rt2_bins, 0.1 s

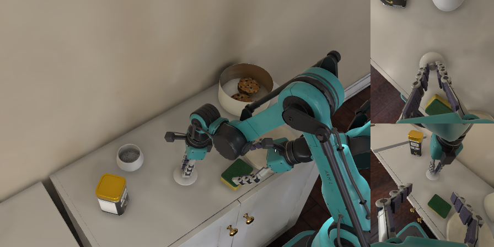R 391 210 984, 59 49 -65, 63 -77 0, 100. L 520 311 887, 10 18 -98, 87 -50 0, 18. Camera -58 732 2045, 50 -36 -79, -59 -81 0

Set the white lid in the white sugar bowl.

0 128 128 128 128 128 128 35 140 137 134 130 129 128 236
